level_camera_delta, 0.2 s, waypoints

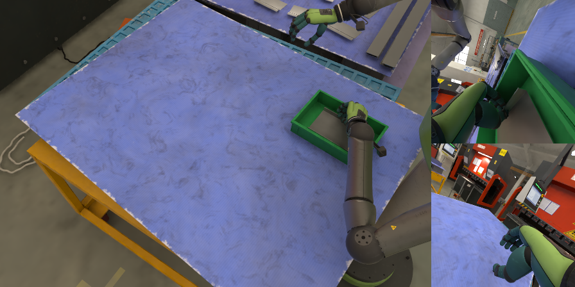R 284 856 1010, -46 88 -7, -89 -46 4, 41, tips 15 19 124, 21 75 125, 4 75 125, -12 76 122, -28 78 109. L 446 1032 797, -24 84 49, -61 27 -75, 0, tips 13 -42 123, 21 -52 125, 5 -54 125, -12 -44 119, -28 -50 109. Camera 1995, -1 83 56, 100 1 0

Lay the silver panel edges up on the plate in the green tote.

R500500500500500500501t500500500i500500500m500501501r500500500l500500500 L501507500500500500501t501471485i498522489m500510495r500500500l500500500
